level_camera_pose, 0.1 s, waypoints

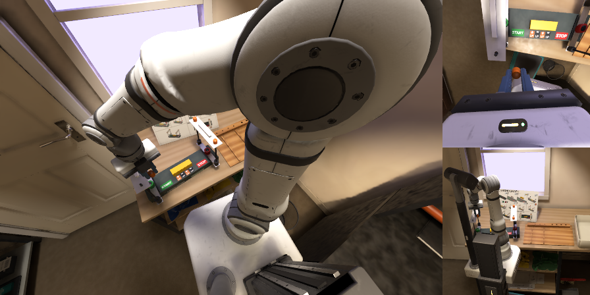R -240 456 227, 1 100 1, 70 -1 71, 19. Base. Head -23 54. Camera 776, 0 81 59, 100 0 0
R440614307501600501570499571019 B500500500 E500500

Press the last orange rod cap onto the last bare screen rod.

R426616303500600501570500571000 B501500500 E502500
